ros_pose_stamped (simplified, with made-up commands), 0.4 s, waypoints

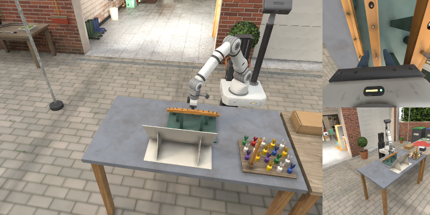R 465 -394 123, 0 -1 -100, 100 -6 0, 41. Base. Camera 1702 -470 1126, -78 -9 -62, -11 99 -1
pose: {position: {x: 0.4646, y: -0.3942, z: 0.1229}, orientation: {x: 0.727, y: 0.686, z: -0.003, w: 0.001}}
gripper: {position: 0.0414}
base: {forward: 0.0000, left: 0.0000, turn_left: 0.000}

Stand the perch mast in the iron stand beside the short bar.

pose: {position: {x: 0.4889, y: -0.3694, z: 0.2255}, orientation: {x: 0.786, y: 0.617, z: 0.021, w: -0.016}}
base: {forward: 0.0000, left: 0.0000, turn_left: 0.001}
